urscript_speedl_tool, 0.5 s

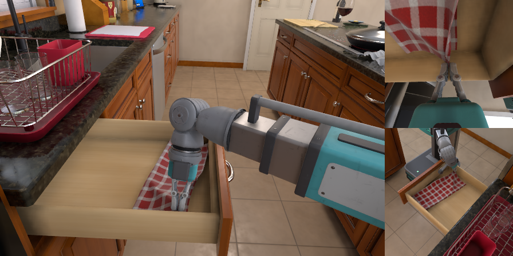R -17 419 398, -11 93 -35, 99 5 -16, 2. Camera 1244, 2 50 87, 100 -3 0

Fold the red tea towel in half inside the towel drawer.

speedl(in_tool([0.015, 0.002, 0.036, 0.00, 0.00, 0.00]), a=5)
rq_move(239)
